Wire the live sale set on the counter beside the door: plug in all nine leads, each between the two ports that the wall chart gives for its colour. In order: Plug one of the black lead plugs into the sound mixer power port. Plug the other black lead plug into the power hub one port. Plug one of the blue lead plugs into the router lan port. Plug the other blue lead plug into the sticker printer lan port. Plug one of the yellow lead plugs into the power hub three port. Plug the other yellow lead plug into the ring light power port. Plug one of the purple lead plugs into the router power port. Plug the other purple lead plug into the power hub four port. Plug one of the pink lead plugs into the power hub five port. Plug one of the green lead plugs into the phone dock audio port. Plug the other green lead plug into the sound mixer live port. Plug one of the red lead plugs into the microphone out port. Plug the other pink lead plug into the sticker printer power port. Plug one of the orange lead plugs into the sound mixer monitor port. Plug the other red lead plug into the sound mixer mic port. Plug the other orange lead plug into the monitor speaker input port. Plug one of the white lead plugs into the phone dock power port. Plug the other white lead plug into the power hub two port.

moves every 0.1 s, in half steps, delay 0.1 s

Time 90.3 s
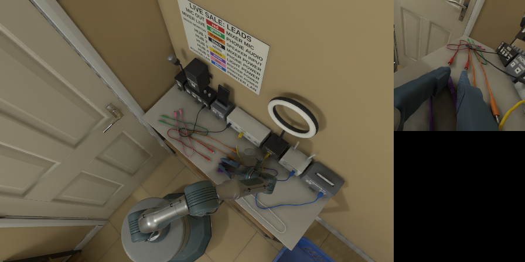C567 R491793325420532552551491585019e474710269

R492518500
hold
hold
hold
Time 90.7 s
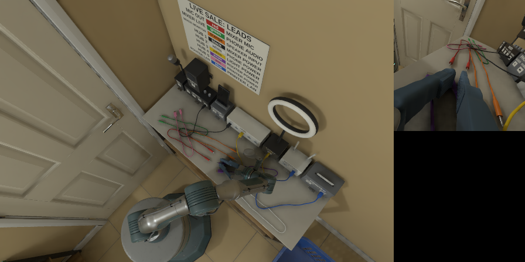C567 R490793325420532551551491585009e475710270

hold
hold
hold
hold
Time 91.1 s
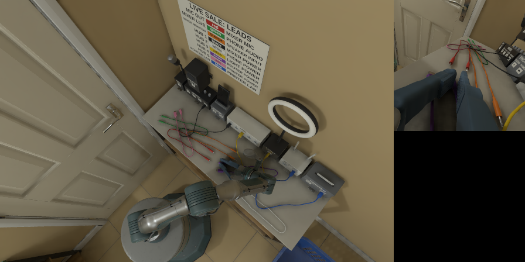C567 R490793325420531551551490585008e475711270

hold
hold
hold
hold
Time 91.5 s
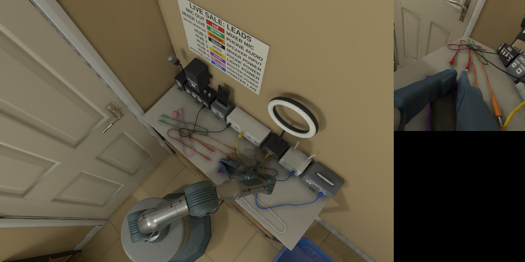C567 R490793325420531552551490585007e475711270

R505504497
R516500488498502500500
R528504481
R529502478
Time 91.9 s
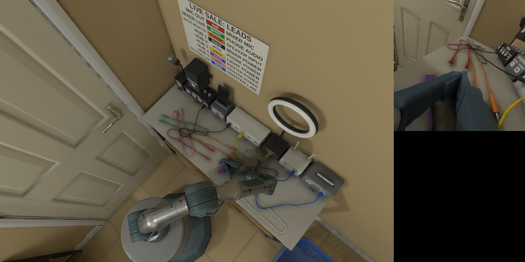C567 R493793324421531552552491585000e475711269

R517496485
hold
R498496499
hold
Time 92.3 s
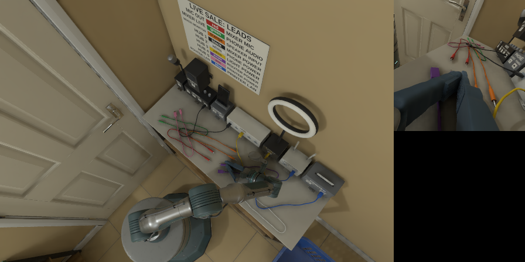C567 R496793321420531552552491585000e477713267

hold
hold
hold
R498494499500500500515
R498488499
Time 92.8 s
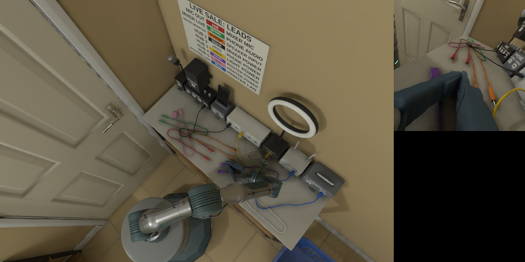C567 R496793321420531552552491585000e477713267

R498480499
R500472500500500500539
R513460496
R525454493
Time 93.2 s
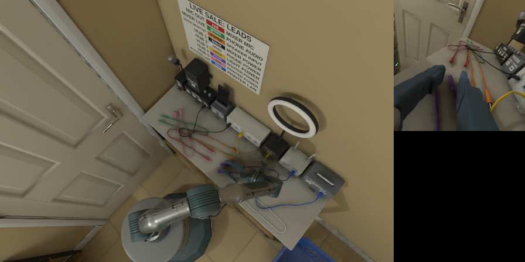C567 R497789321420531552552491585039e476711267

R519466495
R506486498
hold
hold
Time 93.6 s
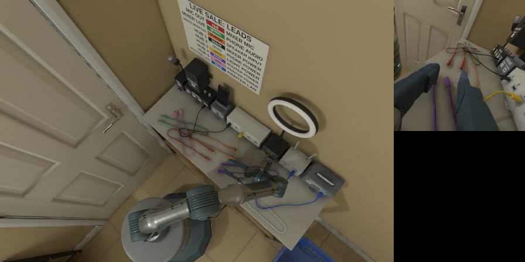C567 R500784320420531552552491585039e476710266

R472514510495506495482
R452532520491510492500
R456534519493508492500
R479530508
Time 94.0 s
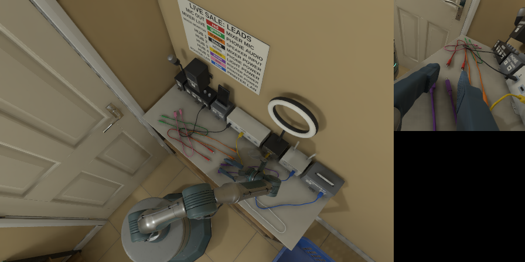C567 R494788323424535554555492583033e473707267

R493522503
R494518502
R496516500
R497518499500500500479
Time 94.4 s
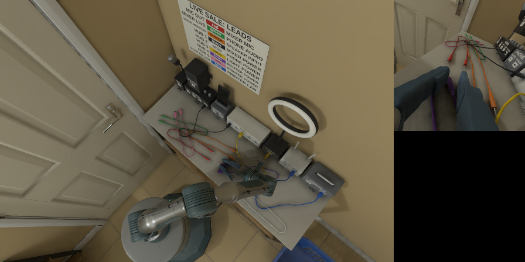C567 R493792324424536554556492583021e473707268

R497518499
hold
hold
hold
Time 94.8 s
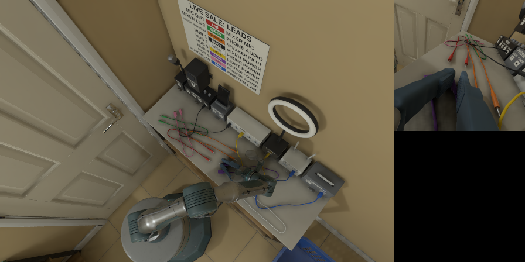C567 R492794324424536554556493583009e474708268

hold
hold
hold
R499512498497500499509
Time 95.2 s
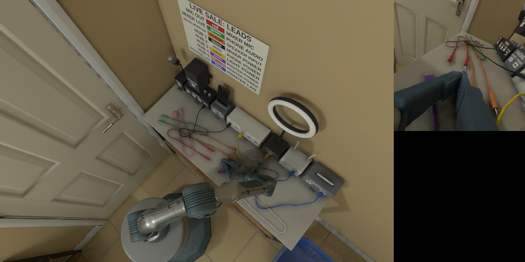C567 R493793324424536555556492583000e473708268

R499506498
R499496498
R498482501500500500533
R509458496
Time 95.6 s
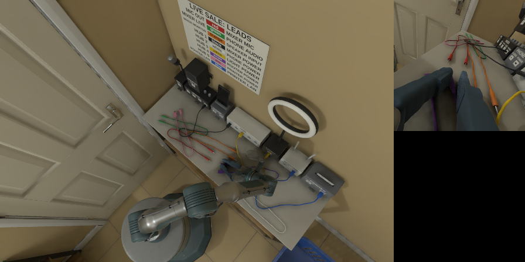C567 R493793324424536554556493583019e473708268

R522450490
R520466491
R507486497
hold
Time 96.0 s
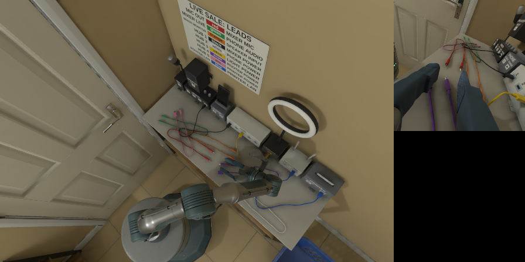C567 R497786323424537554556493583040e472706266

hold
R476498486490494493482
R457500473480490489500
R451508472477490489500
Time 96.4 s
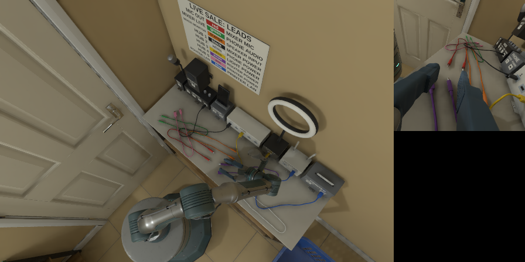C567 R494786321424541551554495584039e471705266

R460522476480490492500
R478530485486492496500
R491530494
R497524499
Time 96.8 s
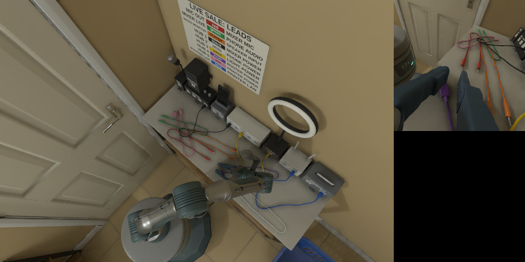C567 R488791317424550541549503587022e466700267

R497514502
R504506517
R509504532
R513504546
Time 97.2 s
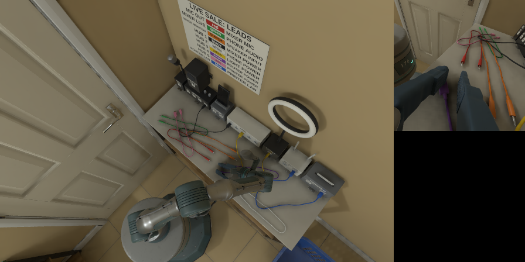C567 R489793319423550540548504587022e468702268

R512502544
R509490528
R503470508502502499523
R497450499
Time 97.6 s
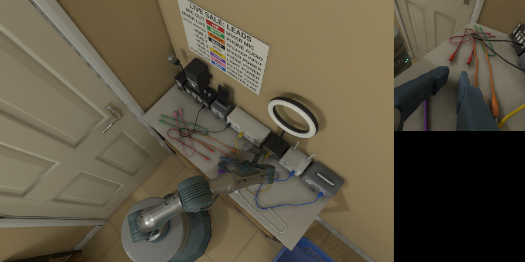C567 R491792326423550540548504587022e469705272

R496442498502500499500
R497458499
hold
hold
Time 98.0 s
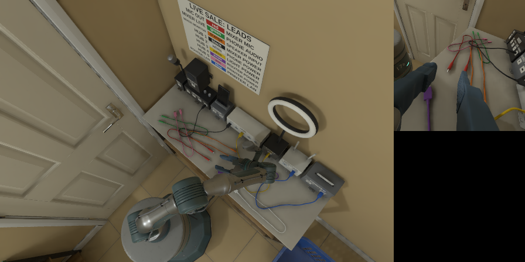C567 R491784326424550541549503587045e465701271

hold
hold
hold
R513496509514512503495
R528496518529524508500
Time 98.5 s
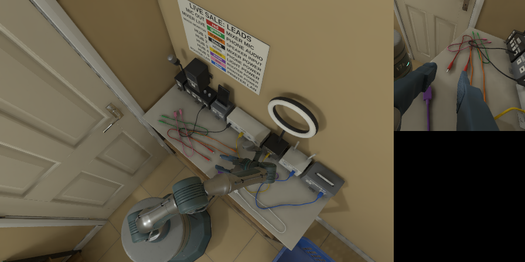C567 R491784326424550541549503587045e466701271

R534504517533528512500
R529510516527526512500
R516508510517516507500
hold
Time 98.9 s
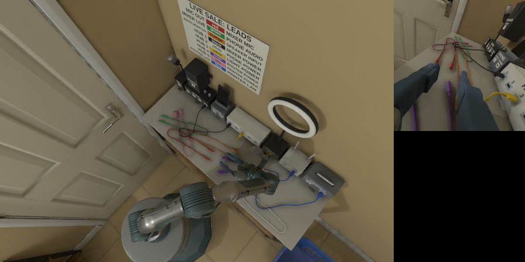C567 R498785330430533564564490576040e471705267

hold
hold
hold
R484516504500494500481
R472534510498488501500
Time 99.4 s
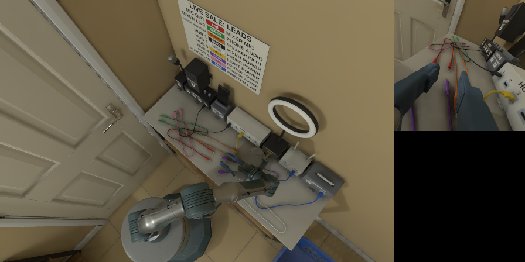C567 R498785330431532565565489575040e472706267

R474540510
R487530505
R494522500
R496516500500500500479
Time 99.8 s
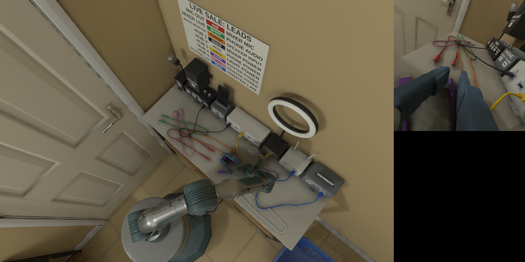C567 R494793332427532561561490579021e474710270

R498510501
hold
hold
hold
